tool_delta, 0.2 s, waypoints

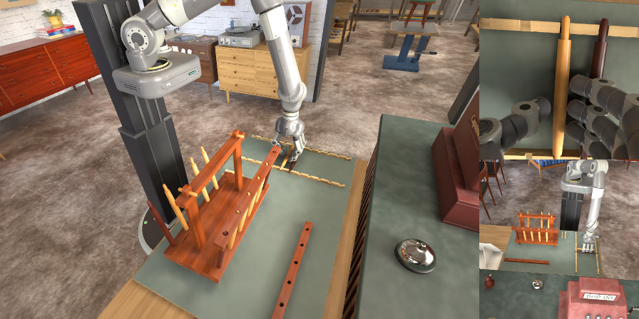R 174 658 834, 2 100 -1, 89 -2 -45, 19, tips 0 -22 176, 30 21 178, 0 20 178, -30 20 178. Base. Camera 1500, -3 64 77, 100 5 0

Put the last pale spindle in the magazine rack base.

R499499506500500500493t500504500i500495500m500496500r500496500 B500500500
